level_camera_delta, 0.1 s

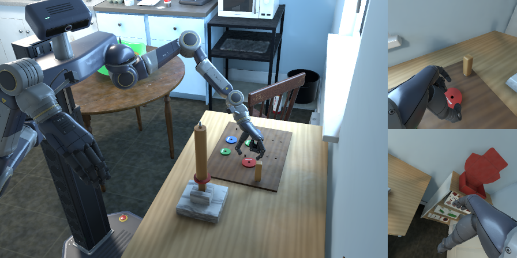R -263 506 606, 0 100 0, 84 0 -54, 96, tips 15 -12 123, 21 106 124, 4 106 125, -13 107 122, -28 104 102. L 183 881 1096, -24 87 -44, -88 0 47, 39, tips 15 -10 115, 15 -84 117, 6 -44 74, -9 -41 66, -21 -39 59. Base. Camera 933, -2 56 83, 100 4 0

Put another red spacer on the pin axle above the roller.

R500500500500500500500 L502503502502500499501t500501500i500500500m500500500r500500501l500500500 B500500500
